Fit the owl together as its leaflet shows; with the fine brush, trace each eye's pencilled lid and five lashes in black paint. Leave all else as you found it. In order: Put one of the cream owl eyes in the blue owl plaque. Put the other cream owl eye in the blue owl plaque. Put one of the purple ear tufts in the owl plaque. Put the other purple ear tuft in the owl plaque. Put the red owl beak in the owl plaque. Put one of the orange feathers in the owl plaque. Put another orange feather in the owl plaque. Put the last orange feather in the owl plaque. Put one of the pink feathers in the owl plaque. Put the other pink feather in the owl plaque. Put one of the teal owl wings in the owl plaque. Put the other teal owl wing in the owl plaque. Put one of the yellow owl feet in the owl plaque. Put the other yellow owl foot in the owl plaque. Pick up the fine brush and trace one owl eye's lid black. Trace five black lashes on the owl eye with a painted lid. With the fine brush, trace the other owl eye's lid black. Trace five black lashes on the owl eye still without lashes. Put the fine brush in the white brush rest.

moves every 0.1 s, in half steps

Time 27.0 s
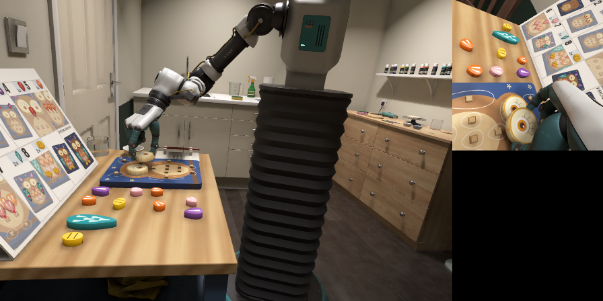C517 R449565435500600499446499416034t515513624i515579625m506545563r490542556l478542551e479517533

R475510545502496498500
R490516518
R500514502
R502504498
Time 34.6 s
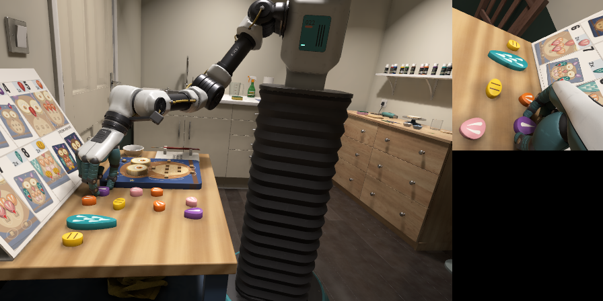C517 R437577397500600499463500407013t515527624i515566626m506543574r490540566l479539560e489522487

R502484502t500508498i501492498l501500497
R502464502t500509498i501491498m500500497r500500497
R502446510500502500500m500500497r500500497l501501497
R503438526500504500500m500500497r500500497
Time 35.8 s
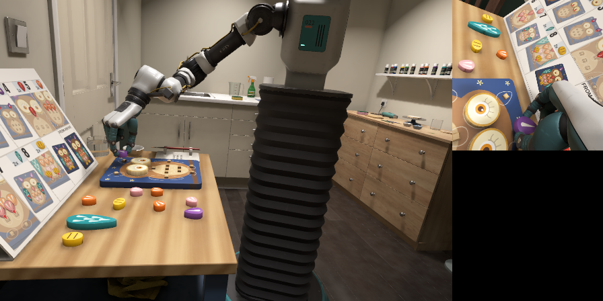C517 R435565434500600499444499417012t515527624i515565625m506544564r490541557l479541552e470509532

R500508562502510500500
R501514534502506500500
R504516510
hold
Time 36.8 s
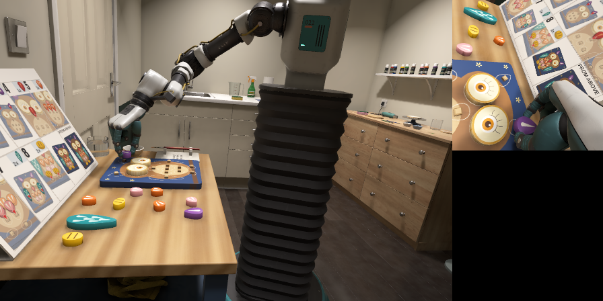C517 R435568442500600500440500420012t515527624i515565625m506545563r490542556l478542551e467501539

R502498496
hold
hold
hold
R502504500500496500500
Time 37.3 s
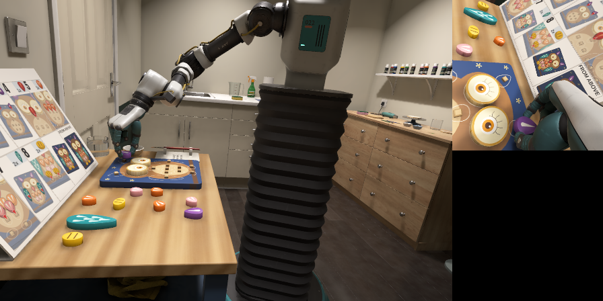C517 R435568442500600500440500420012t515527624i515565625m506545563r490542556l478542551e467502539

R500510500500494500500
R500512498
R502510498500498500500
R502508498
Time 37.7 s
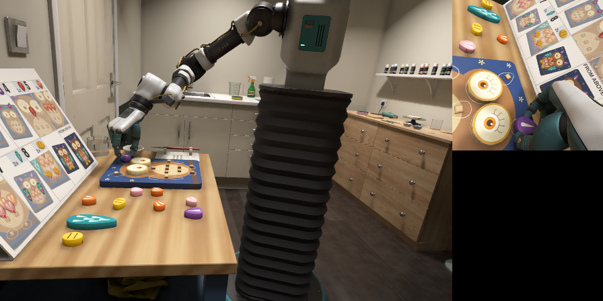C517 R435571442500600500443500418012t515527624i515565625m506545563r490542556l478542551e469504539

R502506498
R502504500
R502502500
hold
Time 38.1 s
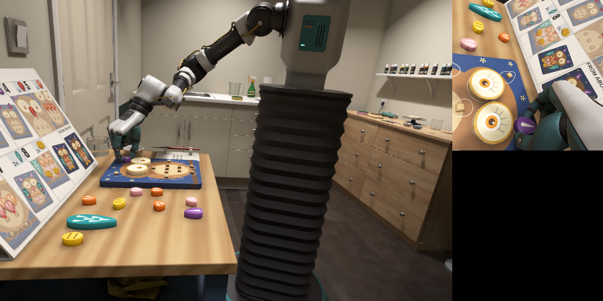C517 R435572442500600500443500418012t515527624i515565625m506545563r490542556l478542551e470506538

hold
R502498500t500507498i501494498r500501500
Rt500502500i500498500
Rt500499500i500501500r500499500
R502494500t500497500i500503500r500499500
R502476498t500495500i500504500
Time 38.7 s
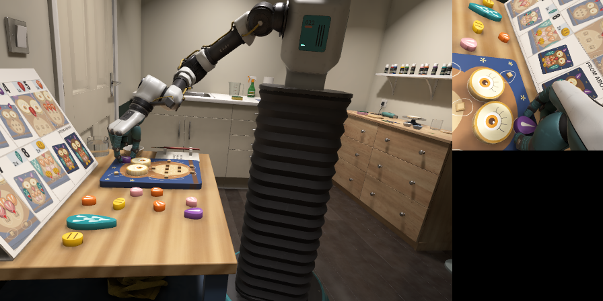C517 R435572442500600500443500418016t515525624i515568626m506545563r490541556l478542551e470506538

R506458492500498500500
R527460471500494500500t500498500i500503500m500499502r500500502l500499501
R549476449500488500500m500499506r500499504
R568486430500484500500i500501500m500498507l500498505
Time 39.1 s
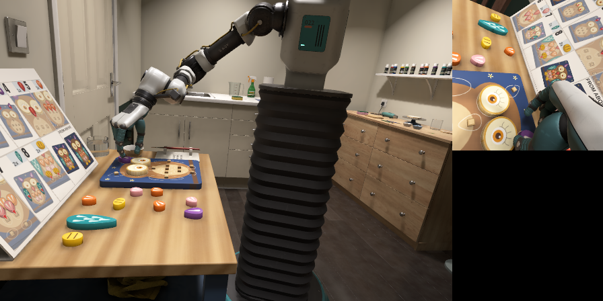C517 R441566436500600500447500415020t515522624i515571626m506543567r490541559l478541553e470506536

R576492420500480500500m500500506r500499506l500500504
R580496418500480500500m500501505l501499503
R576498420500480500500m500500502r500500504l501500502
R574498420500482500500m500500502
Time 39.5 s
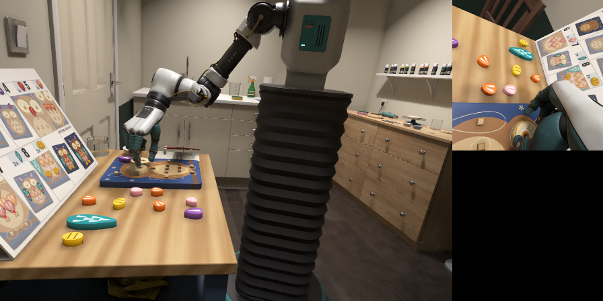C517 R457565419500600500460500408020t515522624i515571626m506543572r490540565l479540557e486525521

R576498420500482500500m500500502r500500502l500500502
R576496422500482500500
R576496422500480502500
R576496422500480502500l500500501
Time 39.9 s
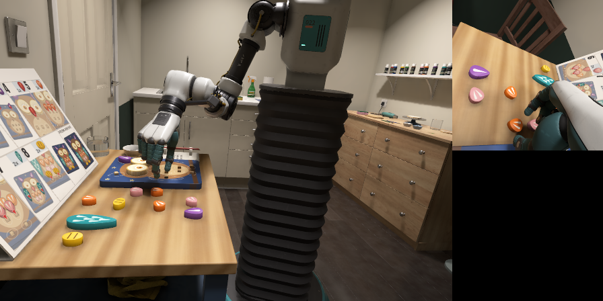C517 R472565403500600500472500404020t515522624i515571626m507543574r490540566l478540559e503533502

R576498422500482500500
R576498424500482500500
R576498424498482500500
R570500430498484500500
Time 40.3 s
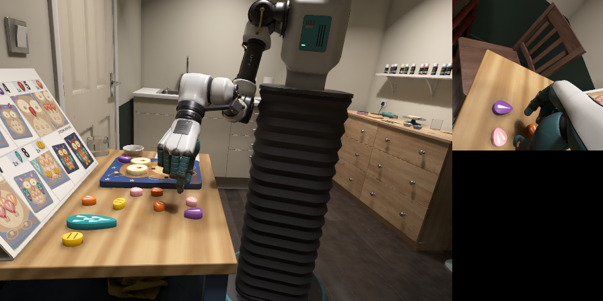C517 R488565387500600500485500401020t515522624i515571626m507543574r490540566l478540559e518533485

R558504442500486500500
R537510465500490500500
R516516486
R504512500
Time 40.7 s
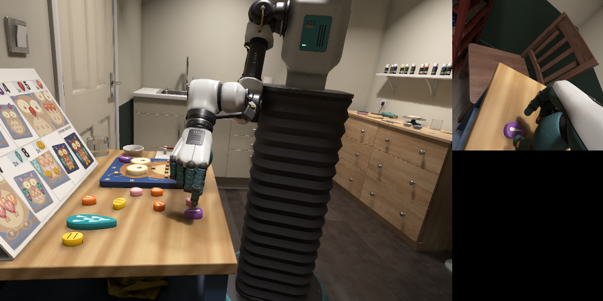C517 R494568381500600500491500400020t515522624i515571626m507543574r490540566l478540559e523531478

hold
R502498502
hold
hold
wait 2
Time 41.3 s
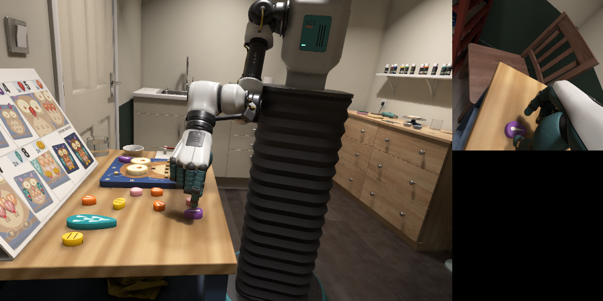C517 R494569381500600500491500400020t515522624i515571626m507543574r490540566l478540559e524531478

hold
R502496504
hold
R502496502
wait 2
R502514502500502500500t500499500
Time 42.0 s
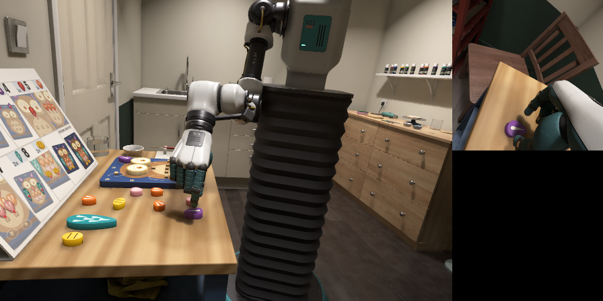C517 R494569381500600500491500400020t515522624i515571626m507543574r490540566l478540559e524531478

R504532502500504500500
R504540502
R504530502
R502516502
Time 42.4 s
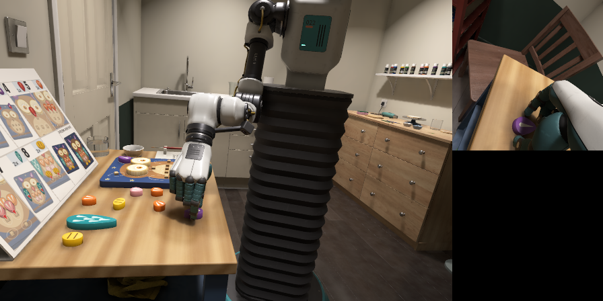C517 R494576381500600500489500401021t515522624i515571626m507543574r490540566l478540559e524531479

hold
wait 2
Rt500505500i500494500
hold
Rt500505500i500494500
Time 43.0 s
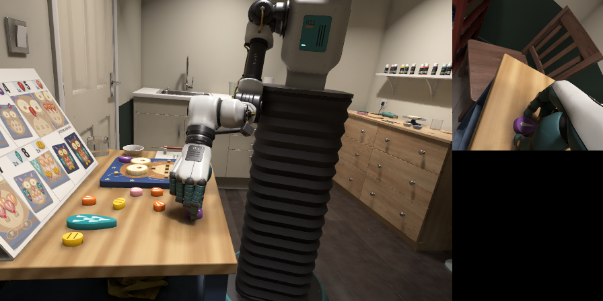C517 R494577381500600500489500401017t515524624i515568626m507543574r490540566l478540559e524531479

Rt500504500i500494500
Rt500501500i500497499
Rt500505499i501493498m500500499r500501499l501500499
Rt500509498i501491497m500500497r500500497l501500497
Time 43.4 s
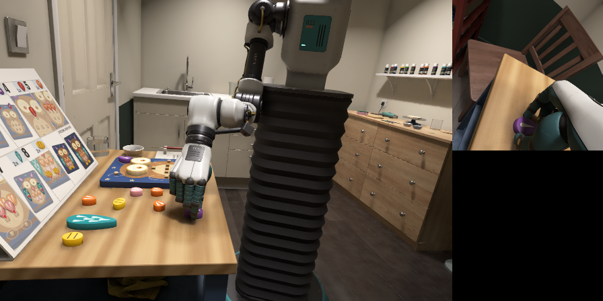C517 R494577381500600500489500401013t515526625i515565626m507543574r490540566l478540559e524531479

hold
R502482500t500510498i501491498m500500497r500500497l501500497
R502458500t501510498m500500497r500500497
R490440510500498502500m500500497r500500497l500500498
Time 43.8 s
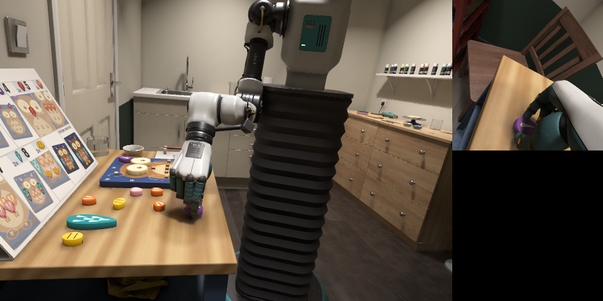C517 R494575381500600500489500401012t515526625i515564625m507543571r490540562l479540556e524531479

R469438525500494502500m500500497r500500497l500500498
R441454544500490500500
R418476558500486498500m500500497r500501497l500501498
R406492568500482500500
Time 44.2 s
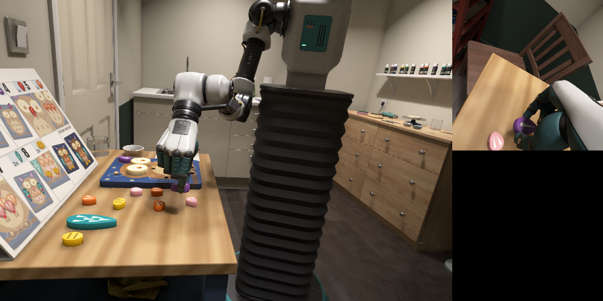C517 R486565387500600500494500400012t515527625i515564626m507544567r490540559l479540554e512532485

R404496567500482500500m500500497l500501498
R406496568500482500500r499501499
R406496568500482500500
R406498568500482500500m500501499r500501499l500501499
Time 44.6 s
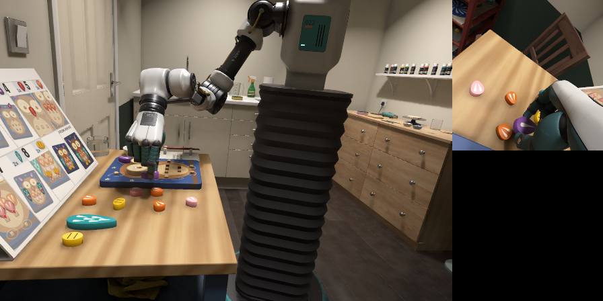C517 R465565401500600500506500400012t515527625i515564626m507544564r490541557l478541551e490526499

R404498567500484500500
R406498566500484500500
R412498562500484498500r499502499
R433504548500488498500
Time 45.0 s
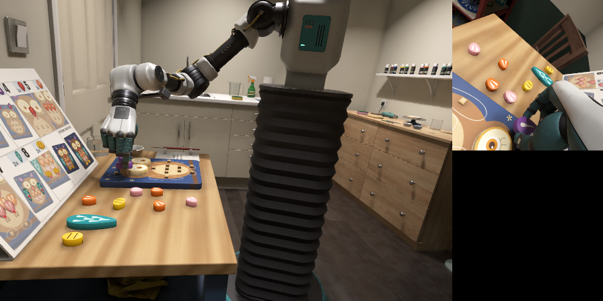C517 R443565415500600500520500402013t515527625i515564626m507545563r490542556l478542551e473514510

R465514527500494500500
R492518510
hold
hold
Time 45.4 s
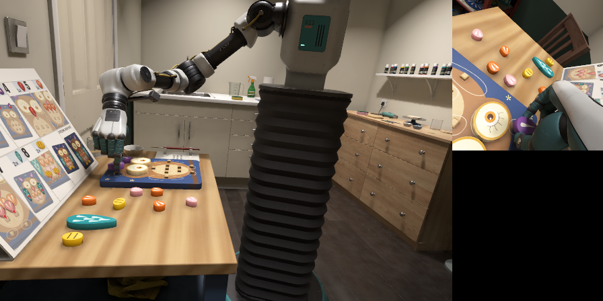C517 R438568419500600500522500403013t515527625i515564626m507545563r489543556l478542551e471512511

hold
hold
R502504498500496500500
R502510496500492500500
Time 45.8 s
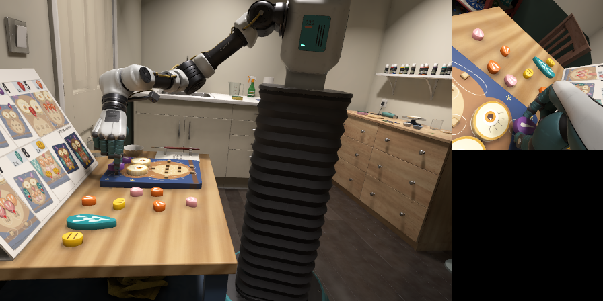C517 R438569419500600500524500403013t515527625i515564626m507545563r489543556l478542551e471512510

R504510496
R504508498
R502506500
R502506502
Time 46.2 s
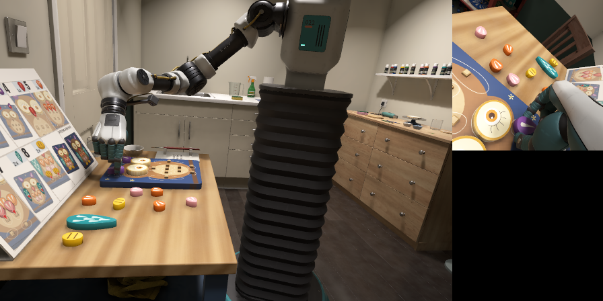C517 R438571418500600500526500403013t515527625i515564626m507545563r489543556l478542551e472513508

R502504502
R502504500
hold
hold
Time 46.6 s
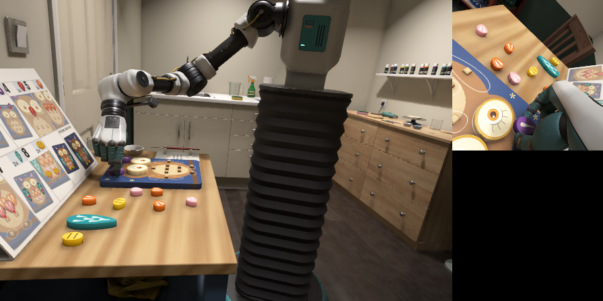C517 R439572418500600500526500403013t515527625i515564626m507545563r489543556l478542551e473514508

hold
R502496504t500505499i501495499
Rt500499500i500499500
R502496504t500498500i500502500
R502494502t500496500i500504500
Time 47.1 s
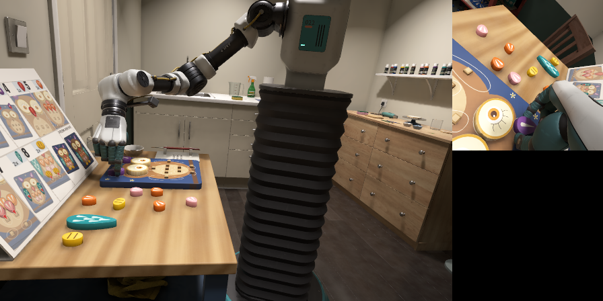C517 R439572418500600500526500403015t515525625i515566626m507545563r489543556l478542551e472514508

R502478500t500495500i500506500m500500502r500499502l500499501
R502462498t500498500m500500506r501496504l501497503
R502456498m500498507r500499505l500499504
R504464500m499499507r500499503l500499503
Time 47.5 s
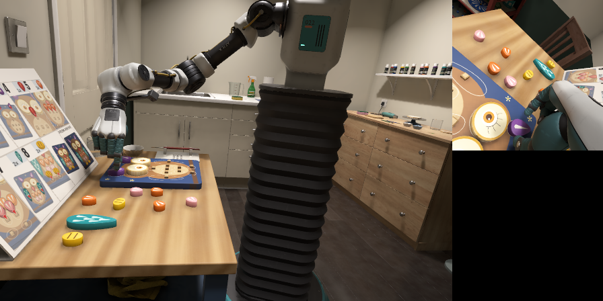C517 R438567418500600500526500403021t515522625i515572626m507544569r490540559l478540553e470512510

Ri500499500m499500505r500501504l501499505
R504490500m500500502
Rm500500502r500501503l501500504
Rr500500502
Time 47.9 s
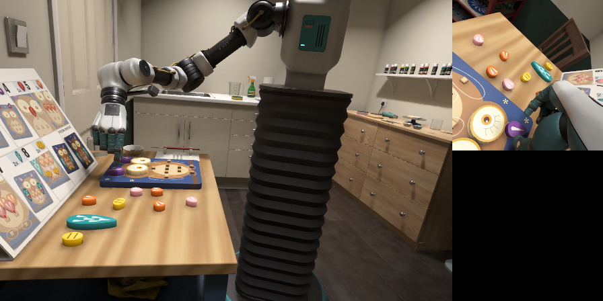C517 R439564418500600500526500403020t515522625i515571626m506543573r490541563l479539558e470511510

hold
Rr500499501 B497499500
Rr500499501 B488496500
B477492500
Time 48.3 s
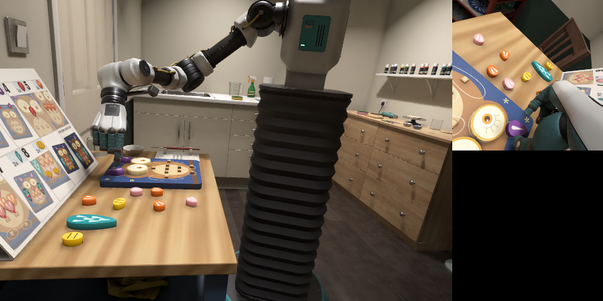C517 R438565419500600500526500403020t515522625i515571626m506543574r490541565l479539560e469511512

B471489500
B472489500
B481493499
hold
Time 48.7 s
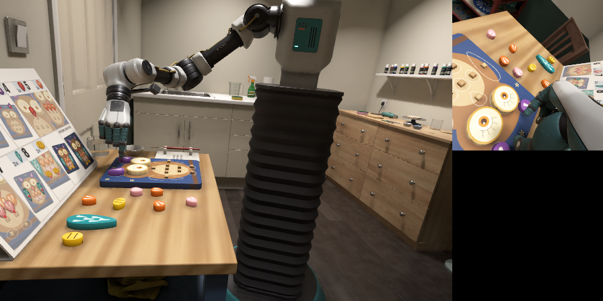C517 R436564433500600499526499403020t515522625i515571626m506543574r490540566l479539560e467510524

hold
hold
hold
hold
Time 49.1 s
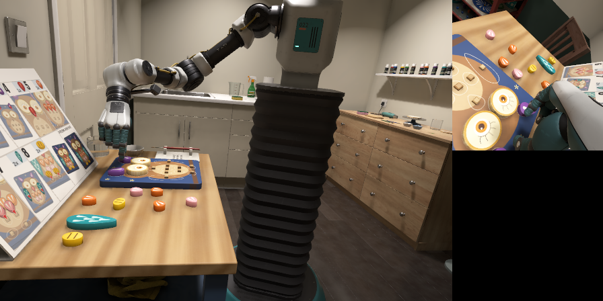C517 R437564430500600500526500403020t515522625i515571626m506543574r490540566l479539560e468511523

hold
hold
hold
hold
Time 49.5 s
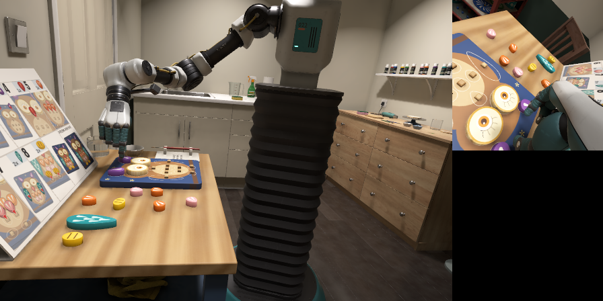C517 R436564432500600500526500403020t515522625i515571626m506543574r490540566l479539560e468511523

hold
R504480502500506500500t500498500i500502500
R508464510500516500500
R517468524502534502500
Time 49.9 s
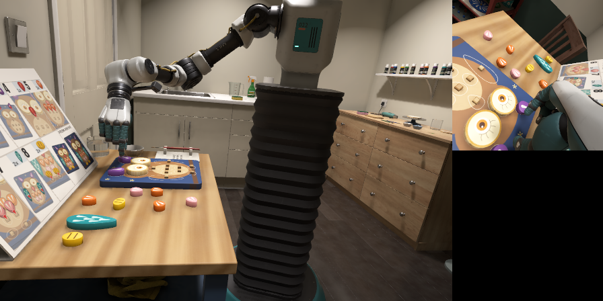C517 R437561432500600500521500402022t515521625i515572626m506543574r490540566l479539560e466509526

R529486535502552504500i500500499
R535496539502564504500
R533496537500568502500
R517496534500570502500
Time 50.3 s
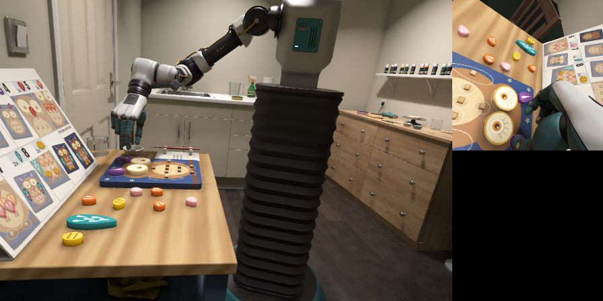C517 R442560439498600502481501402022t515521625i515572625m506543574r490540566l479539560e467508540

R495498532502570502500
R461498527502570502500
R425498522502568504500
R399496517502564504500
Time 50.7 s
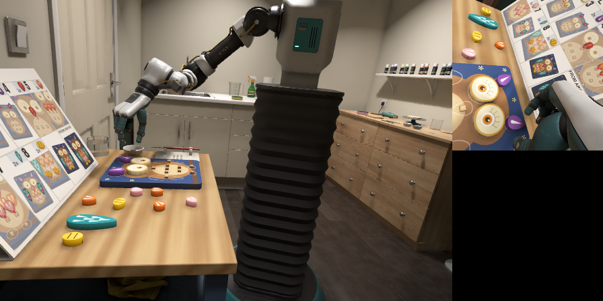C517 R435560445497600504437501422022t515520625i515572625m506543574r490540566l479539560e470512542

R392498513502558502500
R388498513502556502500
R390500511502556504500
R408512510502548504500
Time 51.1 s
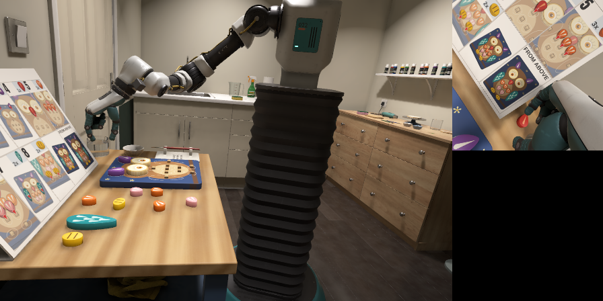C517 R415560448498600505414501449022t515520625i515572625m506543574r490540566l479539560e470513531

R432532508502534502500
R462540505502520502500
R486538502
R500524500
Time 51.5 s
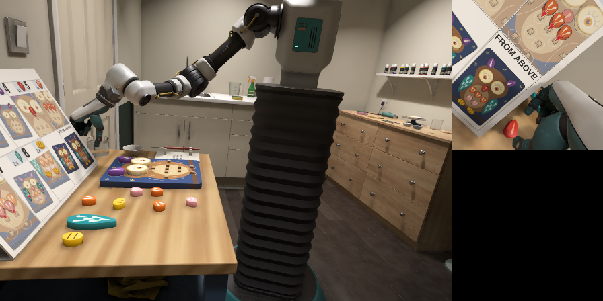C517 R403567449498600507405500469022t515520625i515572625m506543574r490540566l479539560e473516521

hold
hold
R500506502
R498514502
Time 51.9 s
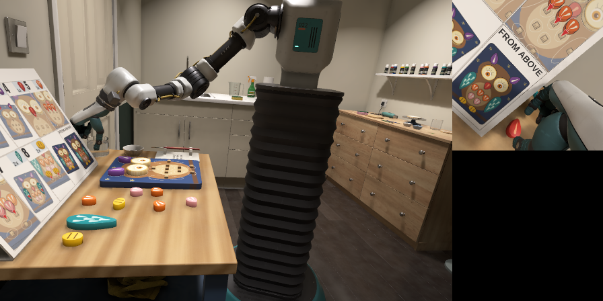C517 R403569449498600507405500469022t515520625i515572625m506543574r490540566l479539560e474517520

R500518502
R500516500
R502516500
R502516500
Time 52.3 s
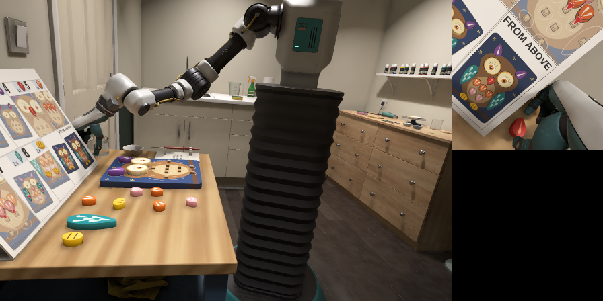C517 R402573449498600507405500469022t515520625i515572625m506543574r490540566l479539560e476518519

R504514500
R502512500
R502506500
hold
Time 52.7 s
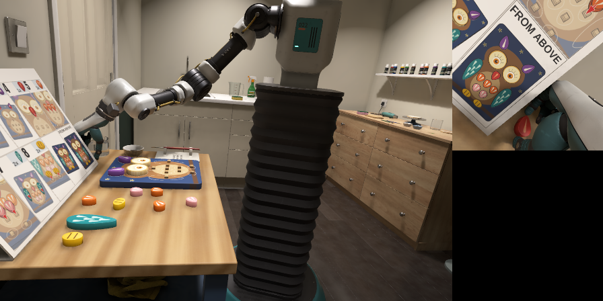C517 R402576449498600507405500469022t515520625i515572625m506543574r490540566l479539560e477519518

hold
hold
Rt500506500i500496500
hold
Rt500506500i500496500
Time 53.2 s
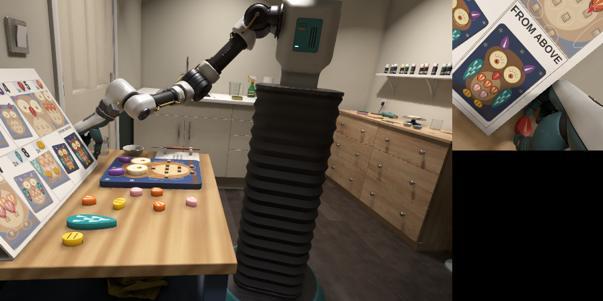C517 R402577449498600507405500469016t515525625i515570625m506543574r490540566l479539560e477519518

Rt500505500i500496500
Rt500504499i500497499
Rt501507498i501492498m500500497r500500497l500500498
R502484502t501508498
